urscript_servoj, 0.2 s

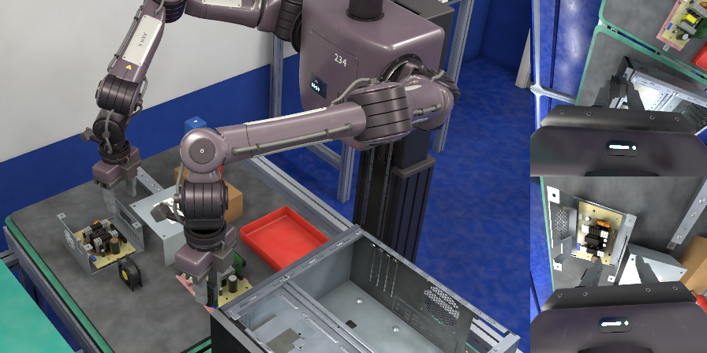R joints 105 29 -125 80 -65 18 26, 563 -206 120, 0 0 -100, -90 -43 0, 61. L joints 118 26 -129 63 -79 34 55, 609 271 262, 0 0 -100, -92 -39 0, 28. Torso joints 750. Base. Camera 1034 1040 1183, -46 -65 -61, -83 56 2
servoj([1.8392, 0.5086, -2.1822, 1.3972, -1.1333, 0.3091, 0.4451]) # right
rq_move(114) # right
servoj([2.0630, 0.4586, -2.2465, 1.1048, -1.3775, 0.5865, 0.9581]) # left
rq_move(190) # left
set_torso([0.750])
set_base([0.000, 0.000, 0.0000])

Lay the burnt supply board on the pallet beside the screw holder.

servoj([1.7860, 0.4229, -2.1616, 1.1947, -1.1649, 0.3618, 0.5310]) # right
rq_move(159) # right
servoj([2.0786, 0.3943, -2.2852, 1.0529, -1.3752, 0.6492, 0.7392]) # left
rq_move(218) # left
set_base([0.000, 0.000, 0.0004])
